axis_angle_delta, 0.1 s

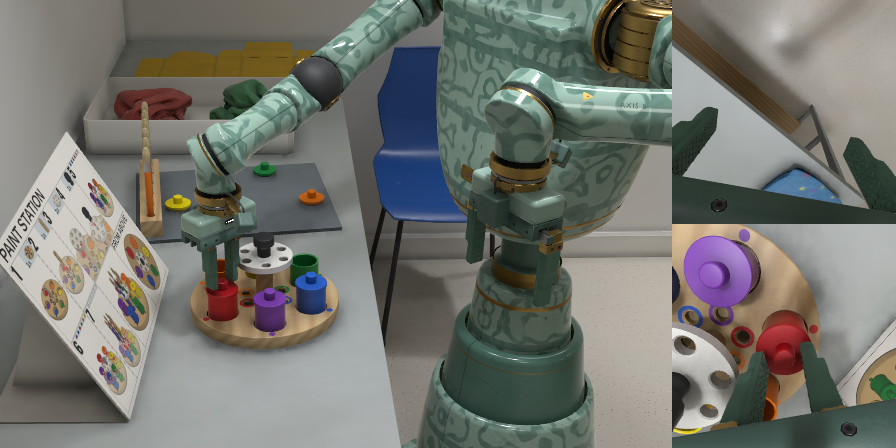R 574 -85 92, 0 -1 -100, 97 23 -1, 29. L 410 370 272, 1 0 -100, 0 100 0, 110. Base. Camera 1136 1109 843, -49 -75 -45, -84 54 1

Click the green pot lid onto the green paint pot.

right position: -0.3 -0.5 4.5; rotation: 0.57 -0.76 0.32 0.1
left position: 0.0 0.0 0.0
base: 0.0 0.0 0.0
